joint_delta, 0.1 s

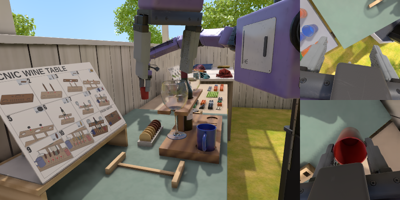R joints 112 64 39 54 -35 -82 -34, 525 -616 920, 7 5 -100, 60 -80 0, 56. L joints 112 78 91 117 -31 -118 22, 431 297 1125, 11 -19 -98, -87 -50 0, 84. Torso joints 770. Base. Camera 449 654 1153, 3 -97 -24, -100 -2 -5

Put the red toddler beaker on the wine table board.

R501501500501500500500497 L501501500501500500501500 B499500498
